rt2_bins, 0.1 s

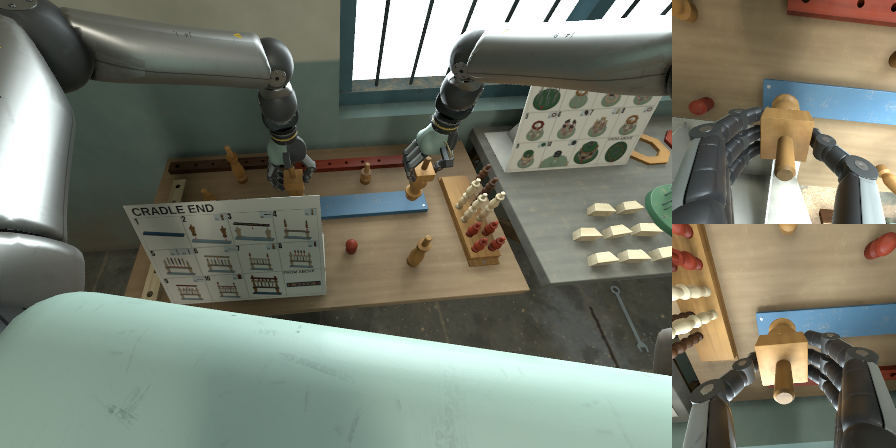R 627 -160 907, 0 3 -100, -23 97 3, 47, tips 0 -34 145, 23 31 147, 0 31 147, -23 31 147. L 564 190 888, -1 1 -100, 24 -97 -2, 47, tips 0 34 145, 23 -30 146, 0 -30 147, -23 -31 147. Base. Head 8 60. Camera 123 10 1446, 49 7 -87, 14 -99 0

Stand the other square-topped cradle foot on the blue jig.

0 131 127 123 128 129 128 191 128 128 128 128 128 128 128 128 128 128 128 128 128 128 128 128 128 128 190 128 128 128 128 128 128 128 128 128 128 128 128 128 128 128 128 128
